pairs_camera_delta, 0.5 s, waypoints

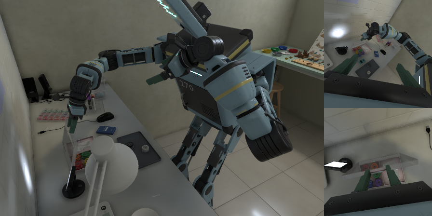R -413 89 1020, -33 89 32, -48 -45 76, 44. L -14 -127 783, -71 21 68, 41 -65 63, 110. Base. Camera 763, 1 -86 -50

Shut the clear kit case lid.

R: position x=+66 y=+23 z=+57 rotation rx=-0.6 ry=-0.7 rz=+1.1 grip=-1 | L: position x=+0 y=+0 z=+0 | base forward=+0 left=+0 turn_left=+0.0
